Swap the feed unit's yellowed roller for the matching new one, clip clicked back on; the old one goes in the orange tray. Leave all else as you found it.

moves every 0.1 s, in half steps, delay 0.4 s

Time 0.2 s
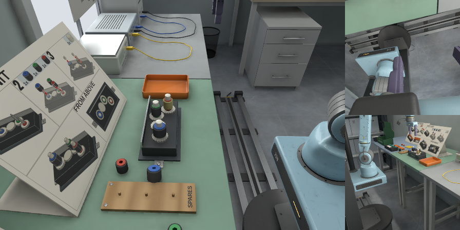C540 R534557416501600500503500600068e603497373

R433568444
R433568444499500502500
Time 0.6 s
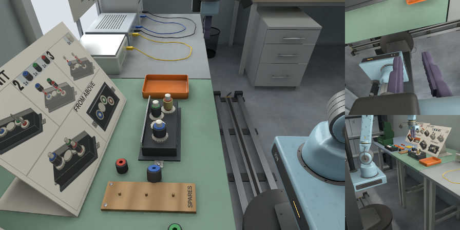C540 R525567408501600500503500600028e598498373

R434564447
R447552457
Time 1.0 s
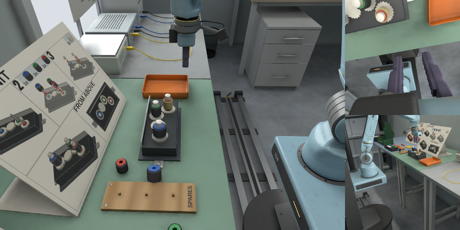C540 R510582396501600500503500600028e586501374

R492508493
hold
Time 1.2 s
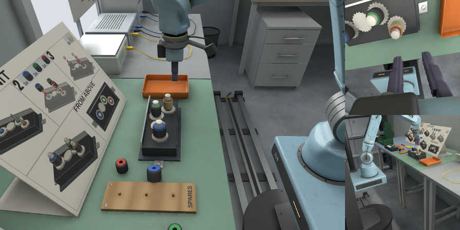C540 R503589390501600500503500600028e578504374

hold
R499502502
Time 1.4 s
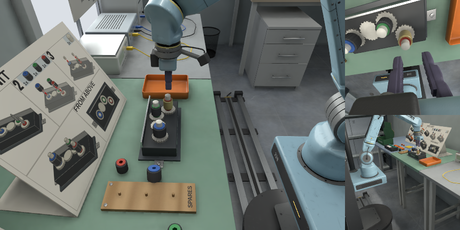C540 R500592387501600500503500600028e574506373

R500512500
R501524498
R501534498
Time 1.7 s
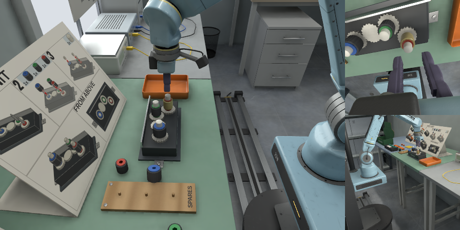C540 R500593387500600500503500600028e573507373

R500536500499500502494
R501528503
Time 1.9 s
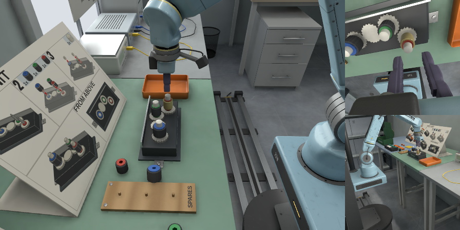C540 R499593387500600500503500600028e572507373

R501516505
hold
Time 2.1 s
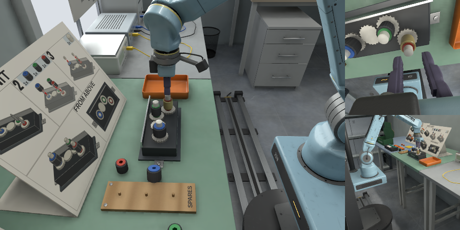C540 R500596387500600500503500600028e572507373

R499502502
R499500502500500500478
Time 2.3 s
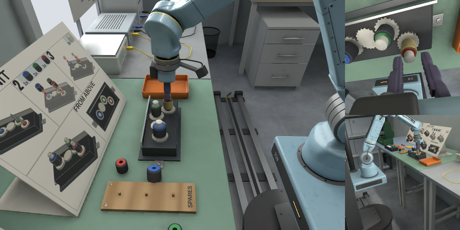C540 R500600387500600500503500600023e570508374

hold
hold
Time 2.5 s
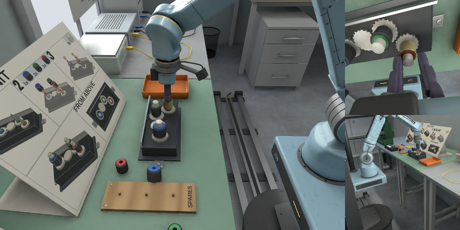C540 R500601387500600499503501600022e570508374

hold
R500500500
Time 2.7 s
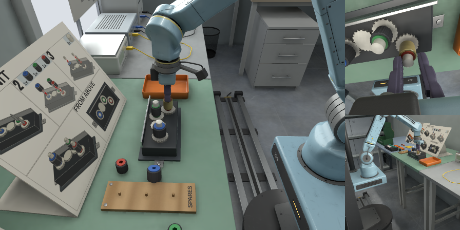C540 R500601387500600499503501600020e569509374

hold
hold
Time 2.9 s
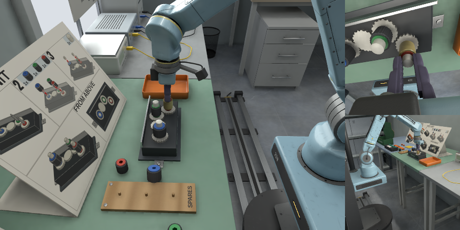C540 R500601387500600499503501600015e569509374

hold
R500494500
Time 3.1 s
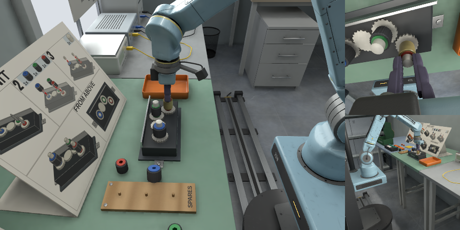C540 R500601387500600499503501600015e569509374

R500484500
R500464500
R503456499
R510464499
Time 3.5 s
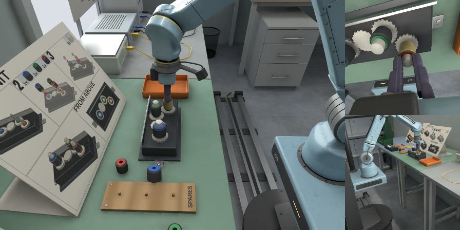C540 R500601387500600499503501600015e569509374

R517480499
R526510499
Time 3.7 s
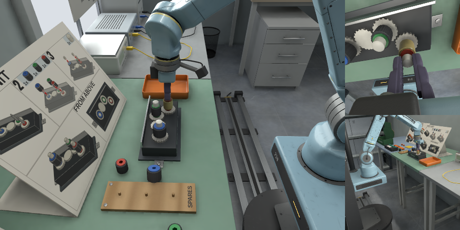C540 R500599387500600499503501600015e570508374

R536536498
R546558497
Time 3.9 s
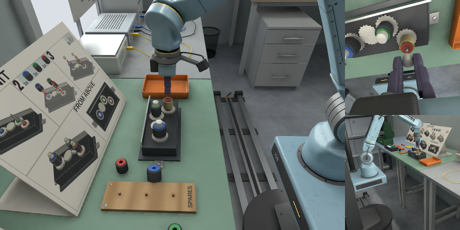C540 R500594387499600500503500600016e572507374

R550570497
R546578497
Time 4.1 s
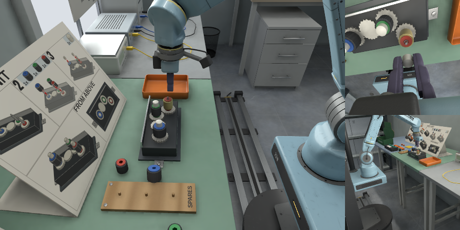C540 R502593387499600500503500600016e575506373

R539580498
R523570500503500499500
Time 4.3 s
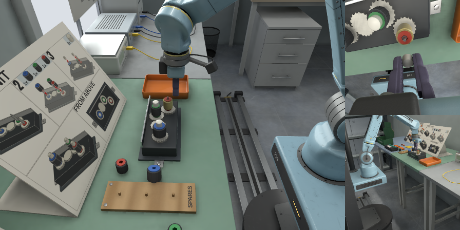C540 R507598387500600499502501600015e576505373

R509556501
R503538499
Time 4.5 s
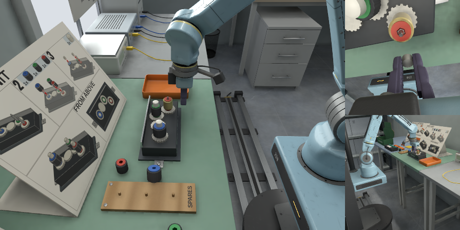C540 R512606387500600499503501600015e577505373

R501522498
R500508500
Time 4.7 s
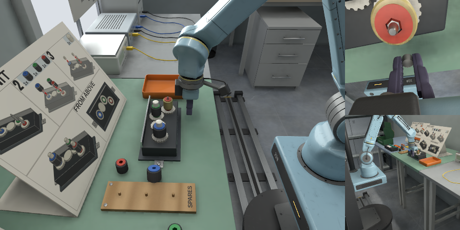C540 R516615386500600499502501600015e575506374

hold
hold
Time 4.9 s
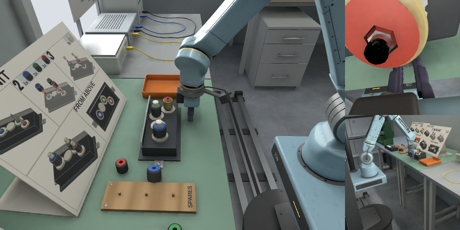C540 R517620386500600500502500600015e571508375

R500502500500502500512
hold
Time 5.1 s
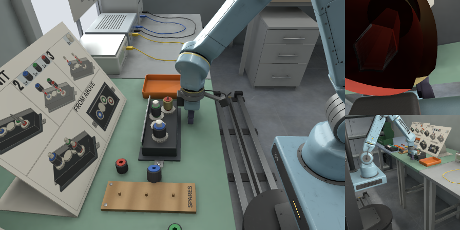C540 R517622386500600500502500600015e569509375

hold
hold
hold
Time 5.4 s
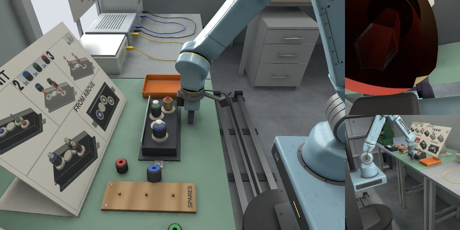C540 R517622386500600500502500600015e569509375

hold
R498496499
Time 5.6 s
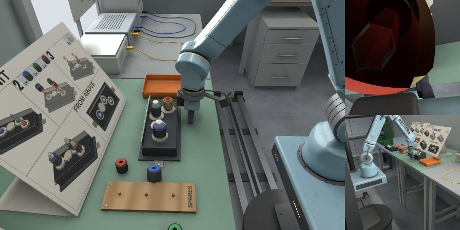C540 R517622386500600500503500600015e569509375

R499488497
R500474496500498500513
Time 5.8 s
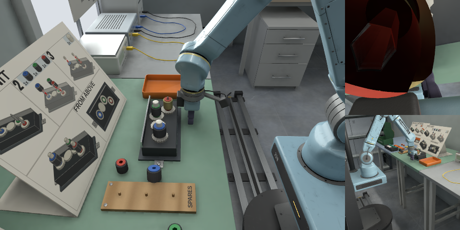C540 R517622386500600500503500600026e569509375

R499458497
R489444498
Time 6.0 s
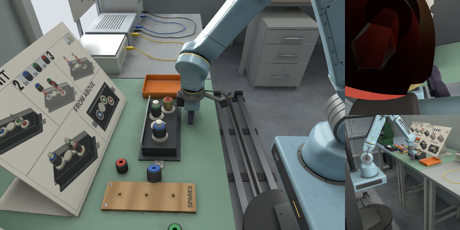C540 R517622386500600500503500600027e569509375

R475436499
R457434498
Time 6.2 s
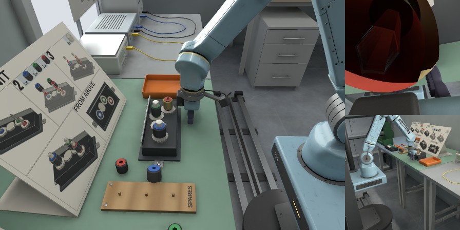C540 R517621386500600500503500600027e570508375

R443434498
R441440497
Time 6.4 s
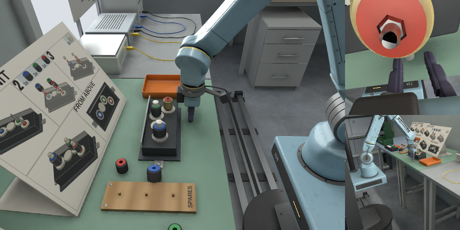C540 R517617386500600500503500600037e573507374

R453454497
R466480498
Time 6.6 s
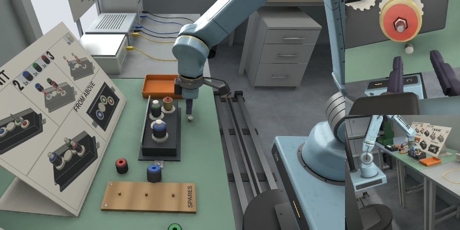C540 R514610386500600501503499600040e576505373

R479512499
R488534500
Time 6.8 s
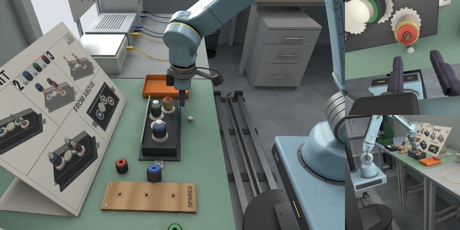C540 R508602385500600501503499600040e575505373

R496546500
R501544503500500500494
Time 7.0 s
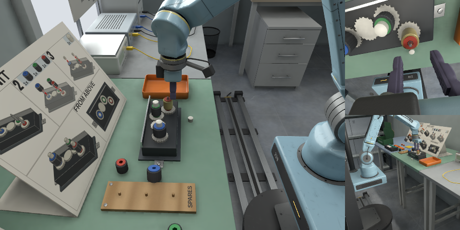C540 R503597385500600501503499600040e574506372

R501526505
R501512505
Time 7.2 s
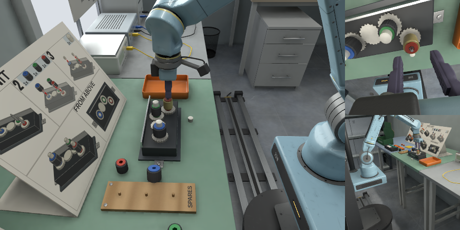C540 R500598385500600501503499600040e571507373

hold
hold
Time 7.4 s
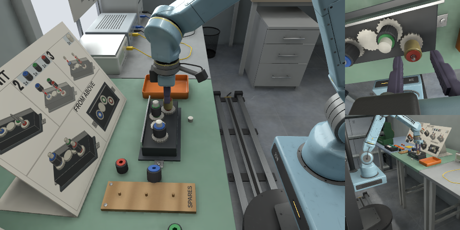C540 R500603385500600501503499600040e569509373

R500500500500500500466
hold
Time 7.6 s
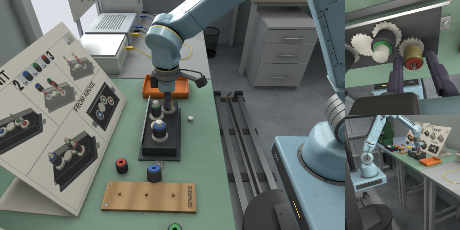C540 R500606386500600500502500600034e567510374

hold
hold
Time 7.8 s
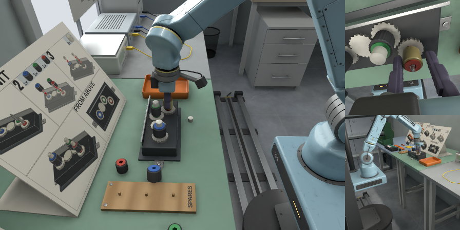C540 R500606386500600500503500600034e567510374

hold
hold
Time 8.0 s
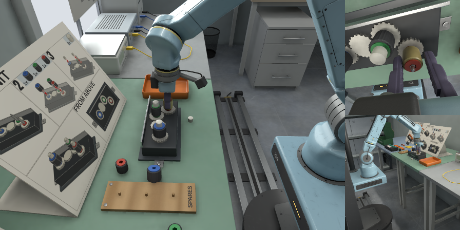C540 R500606386500600500503500600028e567510374

hold
hold
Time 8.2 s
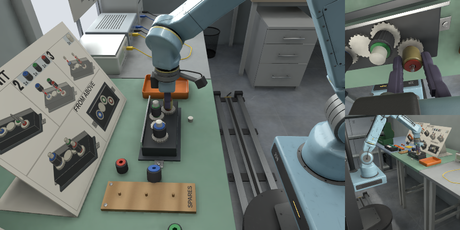C540 R500606386500600500503500600027e567510374

R500494500
R500484500
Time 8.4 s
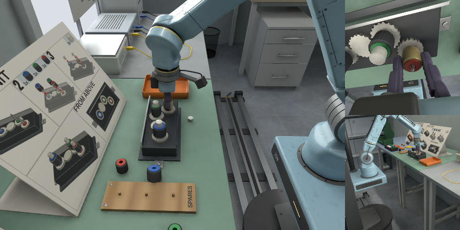C540 R500606386500600500503500600027e567510374

R500462500
R500442500
R500430500
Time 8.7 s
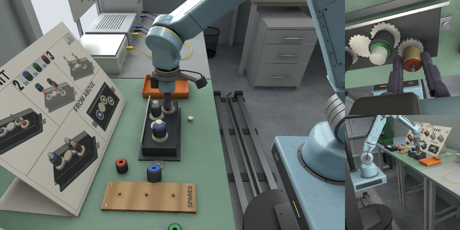C540 R500606386500600500503500600027e567510374

R501432503
R500456516
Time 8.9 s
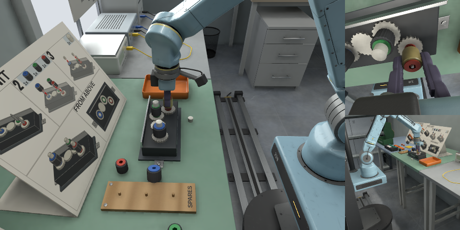C540 R500604386500600500503500600027e568509374

R498486534
R494518557
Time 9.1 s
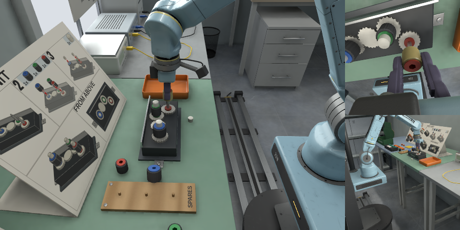C540 R500597386500600500503500600027e571508373

R494536576
R494548587
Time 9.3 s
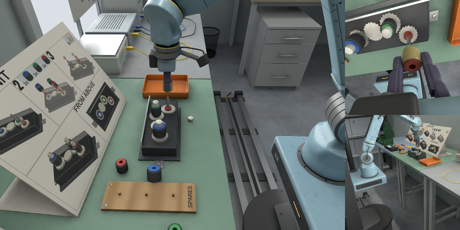C540 R500590386500600501503499600027e574506373

R495550595
R494550596
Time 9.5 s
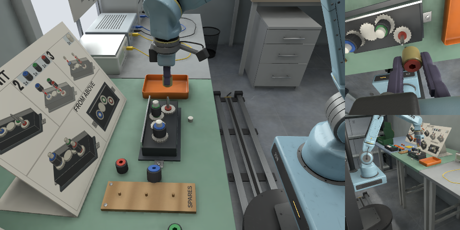C540 R499589391500600500502500600027e574506374

R493550594
R495548583
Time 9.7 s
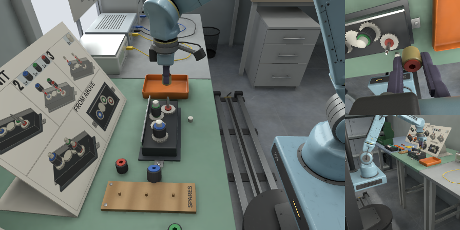C540 R499594400500600500502500600027e571508377

R496546570
R498550543
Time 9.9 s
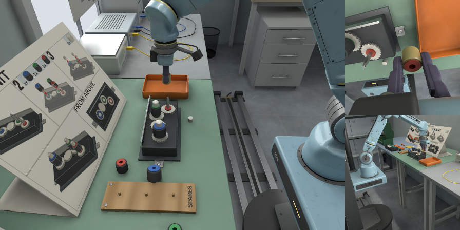C540 R498600410500600500502500600027e567511382

R499552518
R500538504
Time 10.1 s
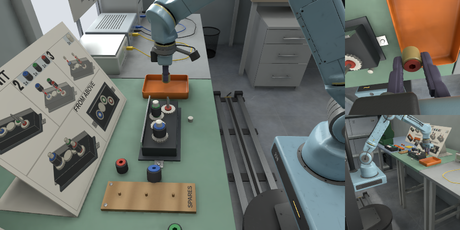C540 R497605420500600500502500600027e563515388

R502522501
R500508500
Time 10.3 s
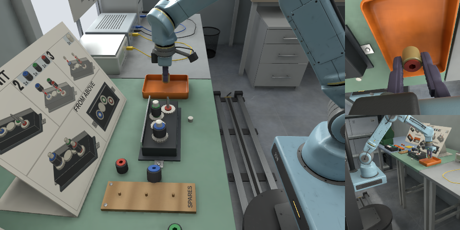C540 R497610427500600500503500600027e560518392

hold
hold
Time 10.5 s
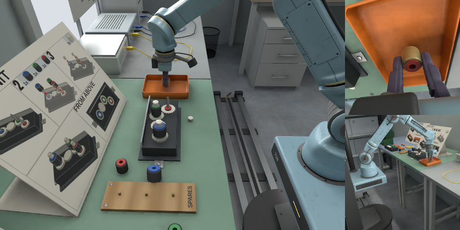C540 R497616428500600500502500600027e558521395

hold
R500500500500500500512
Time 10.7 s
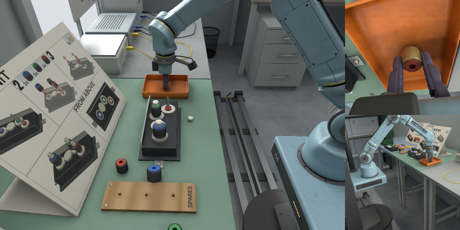C540 R497618428500600500503500600027e557522395

hold
hold
hold
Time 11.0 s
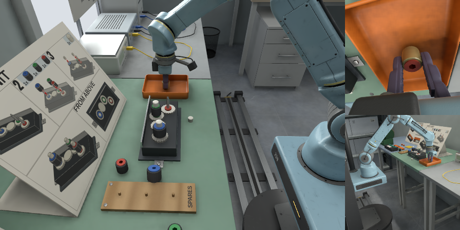C540 R497618428500600500503500600027e557522395

hold
hold
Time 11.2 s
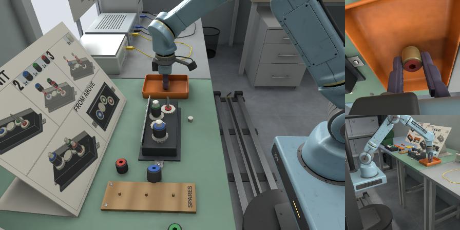C540 R497618428500600500503500600029e557522395

R499496497
R500490496
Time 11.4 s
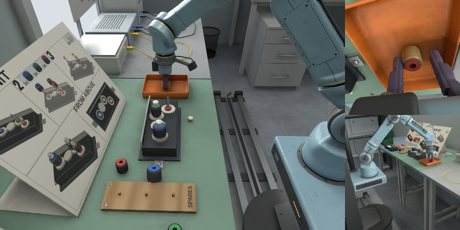C540 R497618428500600500503500600039e557522395

R500474496
R499454497
R499434490
R496418479
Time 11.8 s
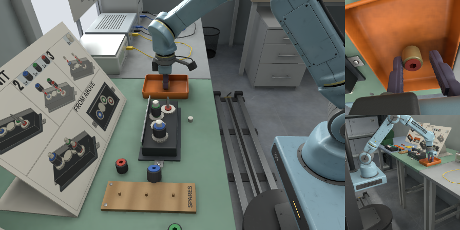C540 R497618428500600500503500600039e557522395

R490418459500502500500
R481436438
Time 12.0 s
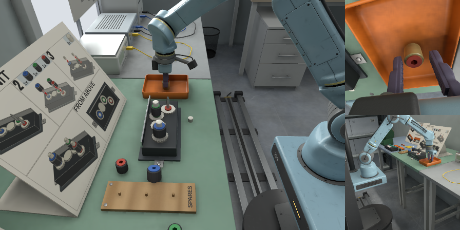C540 R497615428500600500503500600039e558521394

R476462418500502500500
R474488407498502499500
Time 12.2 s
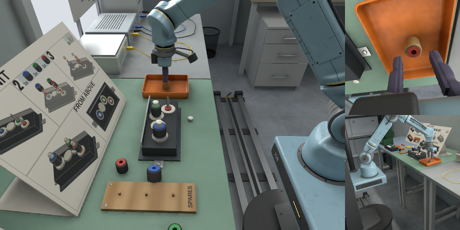C540 R497608427500600500503500600039e561518393

R472508402498502499500
R472518402500504500500
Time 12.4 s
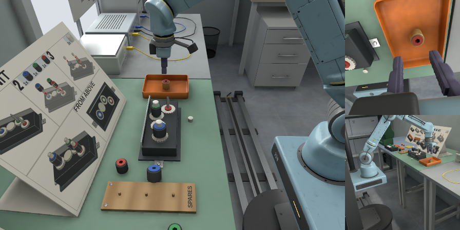C540 R496599423500600500503500600039e563515389

R472522402
R472522402500502500500
